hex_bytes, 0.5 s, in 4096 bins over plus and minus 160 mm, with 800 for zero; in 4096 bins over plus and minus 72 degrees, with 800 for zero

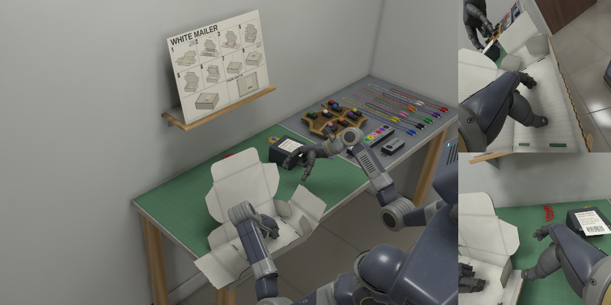R 242 1054 1362, -55 70 -46, -56 9 82, 83, tips 15 -2 124, 24 96 126, 7 96 126, -10 40 66, -22 39 60. L 126 1174 1125, -1 100 2, -63 1 -78, 79, tips 15 1 124, 24 -93 125, 7 -93 125, -10 -40 66, -21 -39 60. Base. Camera 1952, 0 58 81, 100 -1 0

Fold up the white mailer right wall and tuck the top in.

5B83356F47B15DE5552318008008008008008008008008008008008008008008008047FF7FD80080080055D8008008008008008008037EF802800800800800800800800800800
